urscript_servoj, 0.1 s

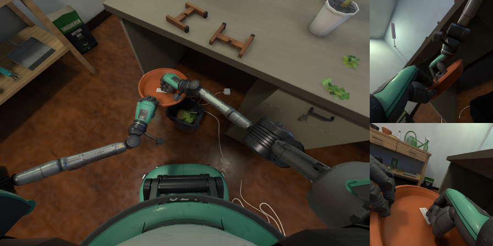R joints 53 6 -53 51 106 -20 -61, 621 109 522, 11 55 -83, 70 54 46, 0, tips 21 44 81, 19 41 121, 7 44 75, -10 40 66, -22 39 60. L joints 34 52 -74 104 -75 -48 118, 508 128 551, 69 -15 -71, -67 25 -70, 0, tips 16 -40 124, 21 -53 126, 6 -52 125, -11 -58 120, -27 -54 108. Torso joints 98. Base. Head -1 51. Camera 211 -2 1092, 34 -2 -94, -2 -100 1
servoj([0.9250, 0.1078, -0.9265, 0.8963, 1.8452, -0.3434, -1.0602]) # right
rq_move(255) # right
set_thumb([0.021, 0.044, 0.081]) # right
set_index([0.019, 0.041, 0.121]) # right
set_middle([0.007, 0.044, 0.075]) # right
set_ring([-0.010, 0.040, 0.066]) # right
set_little([-0.022, 0.039, 0.060]) # right
servoj([0.6017, 0.8992, -1.2879, 1.8198, -1.3013, -0.8458, 2.0558]) # left
rq_move(255) # left
set_thumb([0.016, -0.040, 0.124]) # left
set_index([0.021, -0.053, 0.126]) # left
set_middle([0.006, -0.052, 0.125]) # left
set_ring([-0.011, -0.058, 0.120]) # left
set_little([-0.027, -0.054, 0.108]) # left
set_torso([0.098])
set_base([0.000, 0.000, 0.0000])
set_head([-0.0242, 0.8825])

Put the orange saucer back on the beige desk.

servoj([0.9347, 0.1247, -0.9449, 0.9207, 1.8345, -0.3485, -1.0265]) # right
set_thumb([0.022, 0.044, 0.081]) # right
set_index([0.018, 0.040, 0.121]) # right
set_ring([-0.010, 0.040, 0.067]) # right
servoj([0.5997, 0.8989, -1.2882, 1.8190, -1.3206, -0.8556, 2.0668]) # left
set_thumb([0.019, -0.077, 0.103]) # left
set_index([0.018, -0.026, 0.112]) # left
set_middle([0.005, -0.037, 0.116]) # left
set_ring([-0.011, -0.053, 0.118]) # left
set_little([-0.027, -0.053, 0.108]) # left
set_base([0.000, 0.000, 0.0004])
